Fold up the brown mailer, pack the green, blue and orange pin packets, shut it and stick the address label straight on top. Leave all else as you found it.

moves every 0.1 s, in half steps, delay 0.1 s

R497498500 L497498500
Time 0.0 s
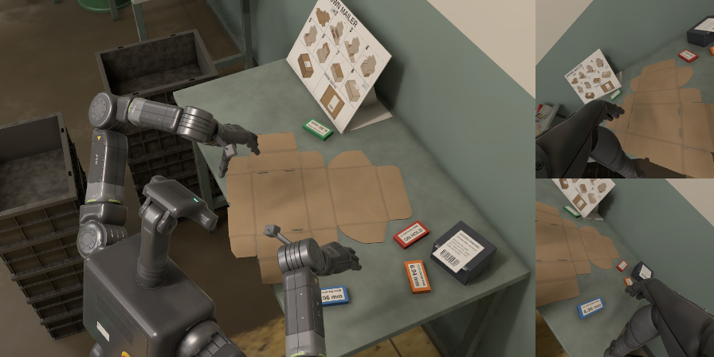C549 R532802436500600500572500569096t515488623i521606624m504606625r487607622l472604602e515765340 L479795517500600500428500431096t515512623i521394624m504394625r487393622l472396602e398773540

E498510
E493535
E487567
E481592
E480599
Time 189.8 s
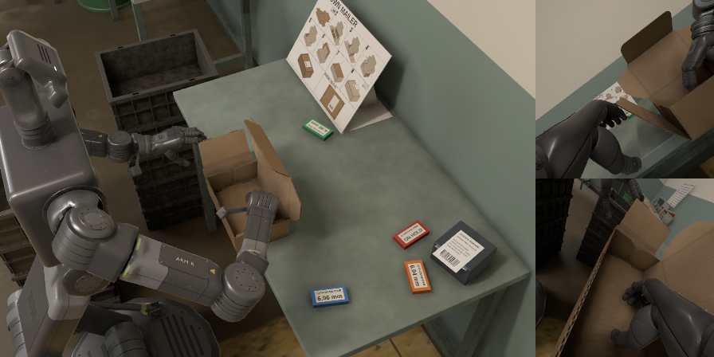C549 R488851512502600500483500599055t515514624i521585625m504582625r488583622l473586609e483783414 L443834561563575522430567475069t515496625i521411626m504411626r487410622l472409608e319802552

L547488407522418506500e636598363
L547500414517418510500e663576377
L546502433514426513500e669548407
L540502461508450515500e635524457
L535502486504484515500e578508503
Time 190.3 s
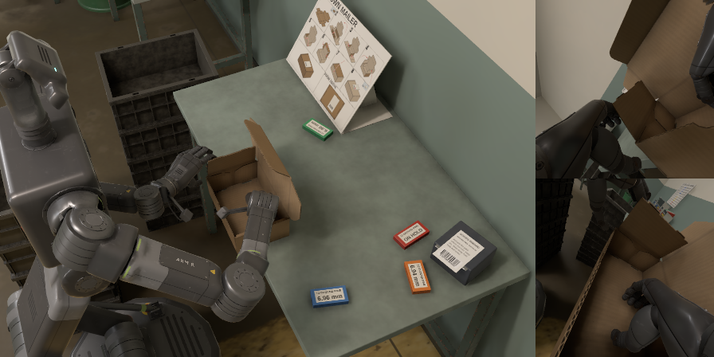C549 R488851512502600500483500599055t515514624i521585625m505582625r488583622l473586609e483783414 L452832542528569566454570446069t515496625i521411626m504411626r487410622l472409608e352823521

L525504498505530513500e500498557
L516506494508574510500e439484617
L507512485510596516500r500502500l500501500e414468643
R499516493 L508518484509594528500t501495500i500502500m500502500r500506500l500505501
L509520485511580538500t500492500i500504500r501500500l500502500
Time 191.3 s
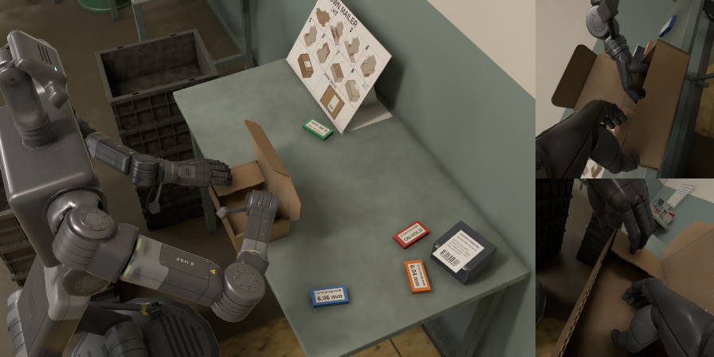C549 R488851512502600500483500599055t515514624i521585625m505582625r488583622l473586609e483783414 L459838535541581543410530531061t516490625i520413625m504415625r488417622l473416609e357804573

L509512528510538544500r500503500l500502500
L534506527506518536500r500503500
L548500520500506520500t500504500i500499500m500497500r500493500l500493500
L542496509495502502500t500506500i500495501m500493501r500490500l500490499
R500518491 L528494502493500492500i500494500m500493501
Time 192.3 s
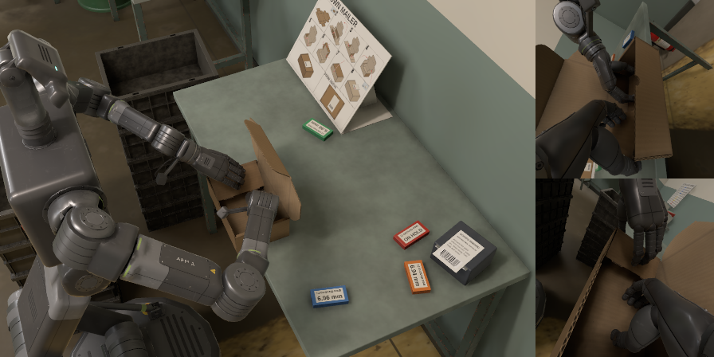C549 R488851512502600500483500599055t515514624i521585625m504582625r488583622l473586609e483783414 L466839540530588537415507552073t515498624i521409625m504410625r488411622l472408608e369796583

L502502501502502501500t500498500i500501500
L504504502501512503500
L507508503503524503500t500497500
L508512506505532504500i500501500
L507514508505536504500t500499500i500501500
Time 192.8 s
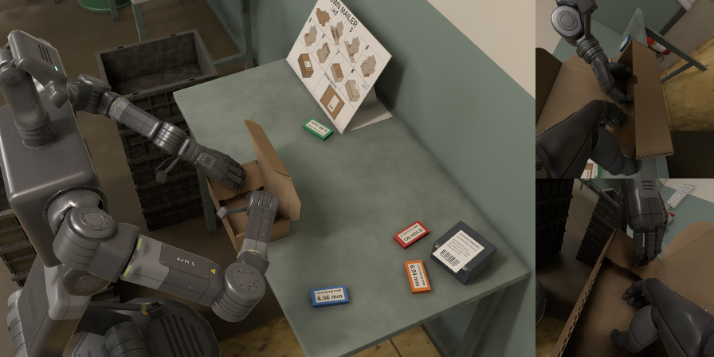C549 R488851512502600500483500599055t515514624i521585625m504582625r488583622l473586609e483783414 L467840540532588535420506559071t515496624i521410625m504410626r488411622l472409608e370794585

L508514510504536506500i500502500
L508512512504534506500
L506512511504530506500
L504514511504526506500
L504510506503516503500i501501501
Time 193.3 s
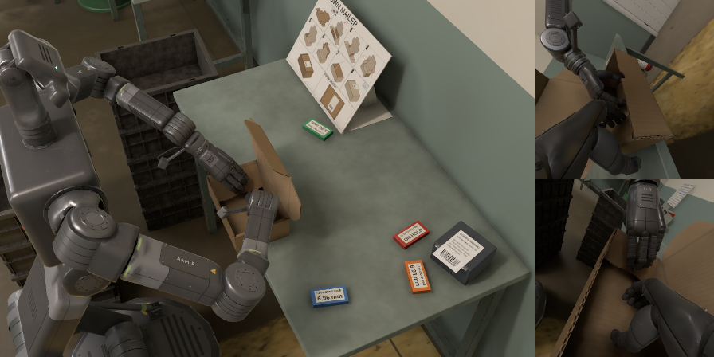C549 R488851512502600500483500599055t515514624i521585625m505582625r488583622l473586609e483783414 L469843543538588528441500581069t515495624i520410625m504410626r488411622l472409608e374784591

hold
hold
Li501502500
hold
hold
Li501503500
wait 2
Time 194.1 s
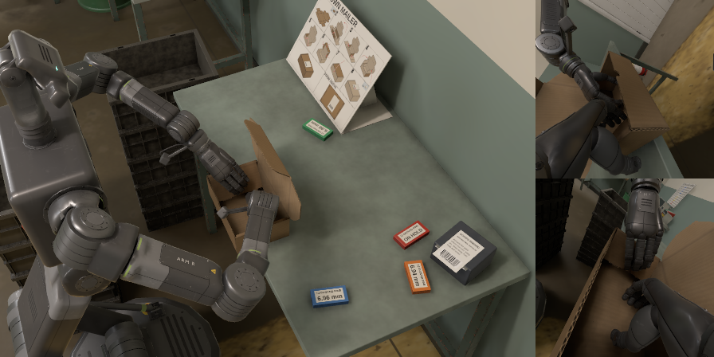C549 R488851512502600500483500599055t515514624i521585625m505582625r488583622l473586609e483783414 L469845543538589526446499584069t515495624i521411625m504410626r488411622l472409608e376782592

hold
Li500502500
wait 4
L501498498500498500500t500501500
L498494495498490499500t500503500i500499500m500498500r500497500l500498499
L497490492497484497500
L499490493497486497500r500498500
hold
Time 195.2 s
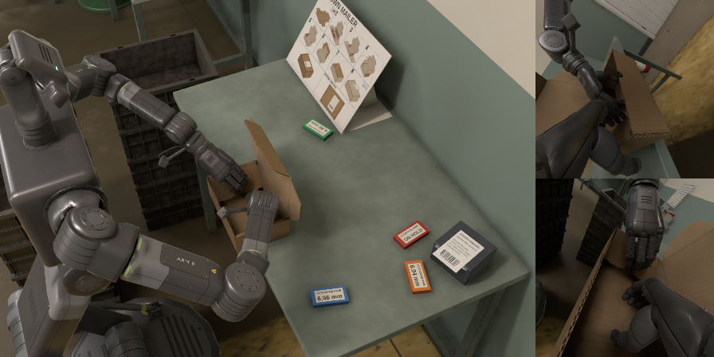C549 R488851512502600500483500599055t515514624i521585625m505582625r488583622l473586609e483783414 L468843542538588527440501580074t515497624i521409625m504409626r488408622l472407608e375784591

Ll500501500
hold
Ll500501501
L502500501t500495500m500505500r500505500l500510502
L502502501502502501500
L501502503502504501500t500495500m500505500l500507501
L502502501502506501500t500495500m500505500r500505500l500503500
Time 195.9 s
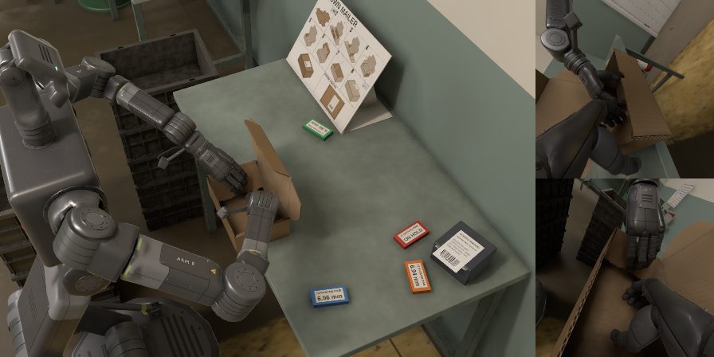C549 R488851512502600500483500599055t515514624i521585625m505582625r488583622l473586609e483783414 L469843542538588528439501580069t515495624i521408625m504412626r488412622l472416610e374784591

L501502503502506501500t500495500m500500499r500505500l500503500
L501504503501506503500t500495500r500505500
L501504503501506503500t500496500m500499500r500505500l500503500
L503504503501508503500t500496500r500505500l500503500
L503506503503510503500t500496500r500505500
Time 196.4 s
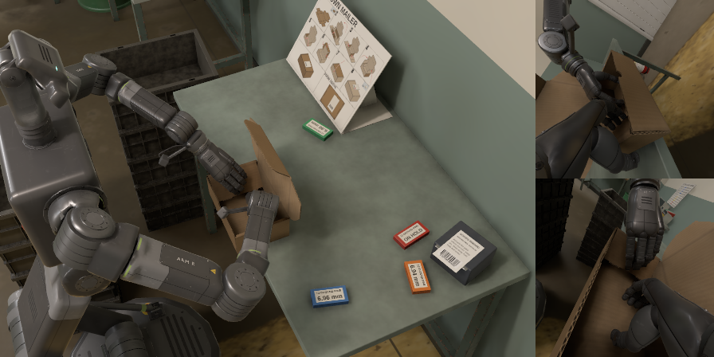C549 R488851512502600500483500599055t515514624i521585625m505582625r488583622l473586609e483783414 L469844543538589526444500583062t515488624i521409625m504413625r488418622l472420610e375783592

L503506503503510503500t500496500r500505500l500503500
L503508503504512502500t500496500r500505500l500503500
L502508505504512502500r500505500l500503500
L502508505503512503500t500497500r500500499l500503500
L501508507503512503500t500497500r500499500l500504500
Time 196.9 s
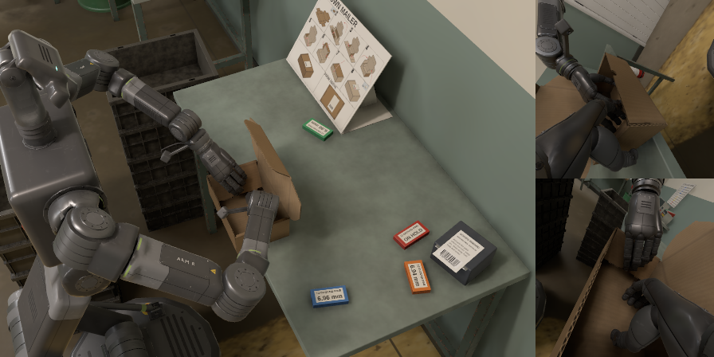C549 R488851512502600500483500599055t515514624i521585625m505582625r488583622l473586609e483783414 L469846544539589524453497588056t516482624i521409625m504413625r487425622l472425610e378779593

L501508507503508503500t499497500
L501508507504504502500t499497500l500504500
L500508504504502502500t500497500l500505500
L499508506504502502500t500497500l500505500
L499506506t500497500l500506500
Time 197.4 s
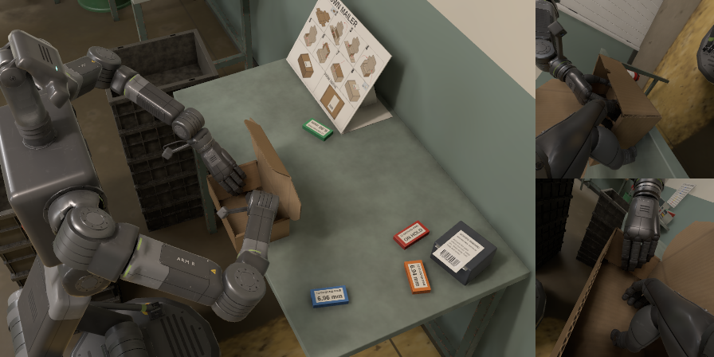C549 R488851512502600500483500599055t515514624i521585625m505582625r488583622l473586609e483783414 L469847546539589524458494590053t515479624i521409625m504413625r487423622l472431610e379778594

L499508506501502503500t500497500l500506500
L499508506501504503500t500497500l500502500
L500508509t500497500
L500508509502500501500t500497500l501500499
L499504506t500497500
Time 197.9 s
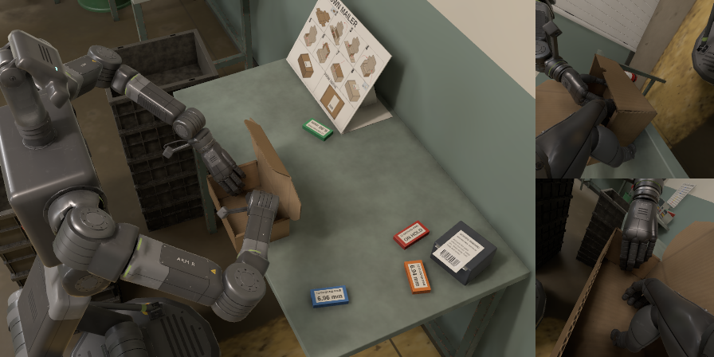C549 R488851512502600500483500599055t515514624i521585625m505582625r488583622l473586609e483783414 L469849547539589524461492592048t515475624i521410625m504413626r487423622l471434610e379777594

L500502504500500500500t500497500
L501500503497500501500t500497500l501501500
Lt500497500l501501500
L499498502498498499500t500497500
L499498502498498499500l501501500
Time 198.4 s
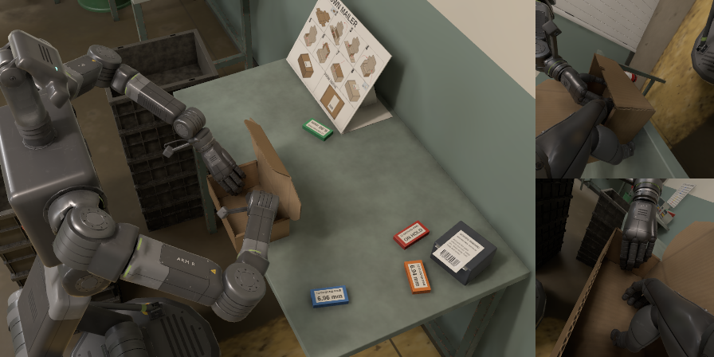C549 R488851512502600500483500599055t515514624i521585625m505582625r488583622l473586609e483783414 L469849548539589524461493592044t515470624i521410625m504413625r487423622l472433609e379777594

L499498502496500498500t500498500
L501498503t500498500
L501498503496500498500l501501500
L501496503495498497500t499497500
L501496503494498499500
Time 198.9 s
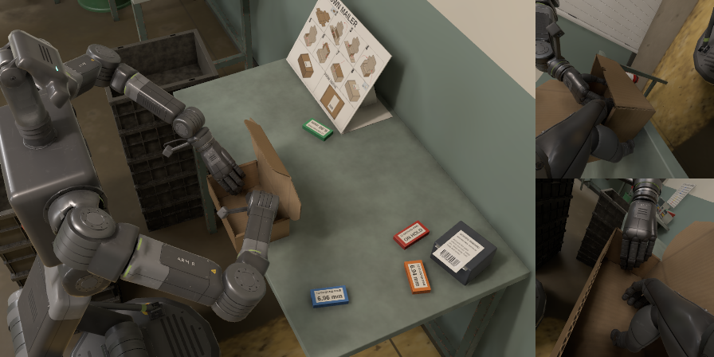C549 R488851512502600500483500599055t515514624i521585625m505582625r488583622l473586609e483783414 L469849548541589522461495592041t516467624i521410625m504413625r487423622l472432610e379777594

L501496503495498497500t500497500
L501496503495500497500t500497500l500501499
L499494502495500497500
L501494503495500497500t500497500
L501494503495498497500t500497500r500501500l500501500
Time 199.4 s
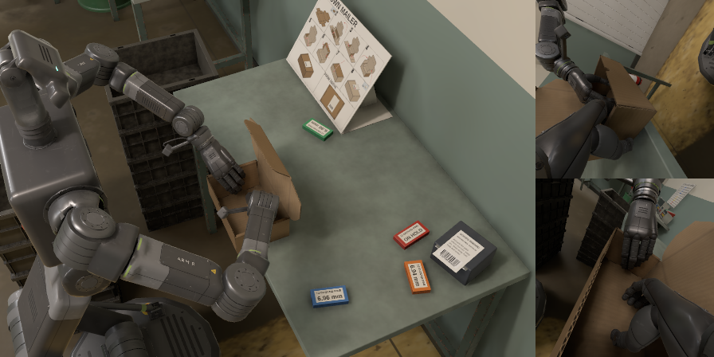C549 R488851512502600500483500599055t515514624i521585625m505582625r488583622l473586609e483783414 L469849548542589518461500592037t515463624i521410625m504413625r487422622l472430609e377776595

L501496503495498497500t500497500
L501496503495498497500t500497500
L501496503493500497500t500497498i500503500m500502499r500496499l500485500
Lt501486494i500509500m500505499
L502496501t503476488i500515500m500508499
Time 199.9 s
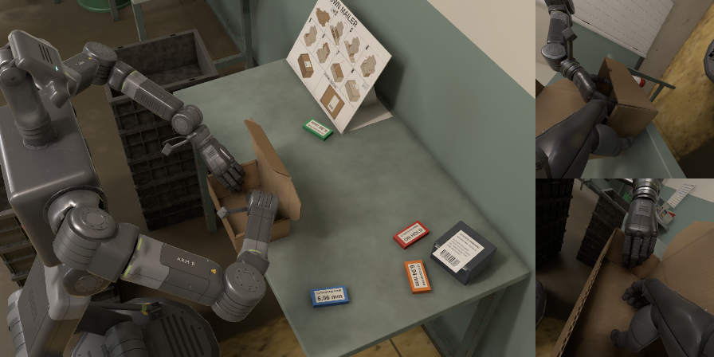C549 R488851512502600500483500599055t515514624i521585625m505582625r488583622l473586609e483783414 L468848548544589513461505592034t515461625i521410625m504413625r487420622l472427610e376776595

Lt503475488i499516500m500508500r500501500
Li499513499m500506499r500504500l500501500
Lt502479490i499512499m501505500
Lm501505499r500504500
L501494494498500499500r500501500l500502500
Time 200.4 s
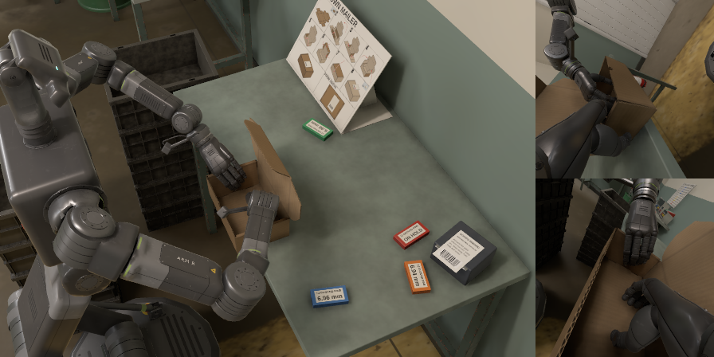C549 R488851512502600500483500599055t515513624i521584625m505582625r488583622l473586609e483783414 L468848549544589513461506592021t516454622i521418626m504419625r487421621l472416609e376775595

L500494496496498498500t502478489i500512499m500506499r500501500
L499494497i500513499
L498494499496500498500r500503500l500501500
L497492501496500498500l500501500
L497492501496500498500t502479490
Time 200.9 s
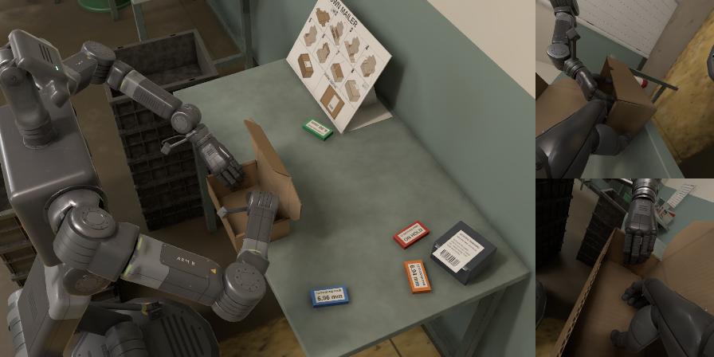C549 R488851512502600500483500599055t515513624i522584625m505582625r488583622l473586609e483783414 L468848549544589511460508591020t516453622i521417626m504419625r487421622l473418609e375775596

L499492502497500497500
L498492504495498497500i499514498m500508498r501505499l500502500
L498492504493498497500
L498492504e492496503
L498492504495500497500e492496503
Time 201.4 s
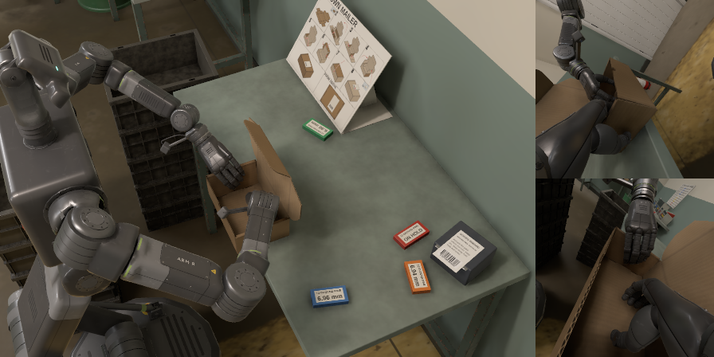C549 R488851512502600501483499599055t515513624i522584625m505582625r488583622l473586609e483783414 L468848549546589508460513591019t516452622i521418626m504419625r488420622l473420609e373776596

L498490504493500497500t502480490i499514498m500509498l500502500
R501516489 L498490504493500497500
L498490504495498496500
hold
L499492502496498498500t501481491r500505499l500502500
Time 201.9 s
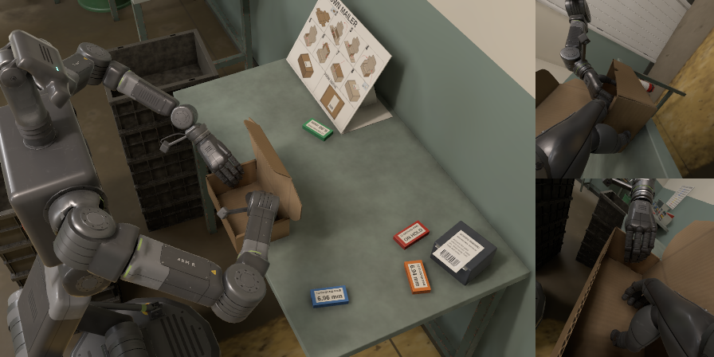C549 R488851512501600502483499598055t515513624i522584625m505582625r488583622l473586609e483783413 L467847550548588504461518590014t516450622i521421625m504421625r488421621l473421609e372776595

hold
hold
hold
hold
L501492503499500497500
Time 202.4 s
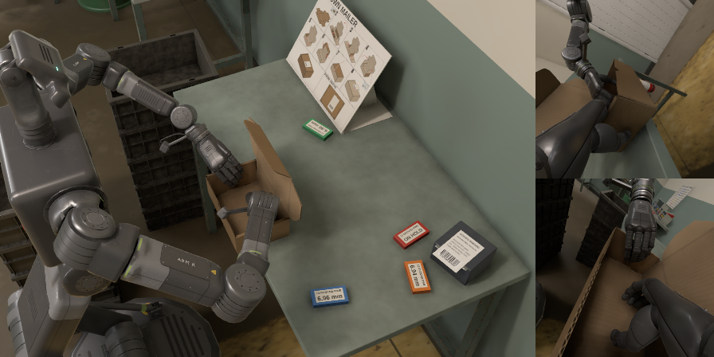C549 R488851512502600501483499598055t515513624i522584625m505582625r488583622l473586609e483783413 L467847550548588503460518590013t516450622i521422625m504421625r488421621l473421609e371776595

hold
R500516491 L498492504t501482492m500508499r500505499
L496492505496498498500
hold
L496492505
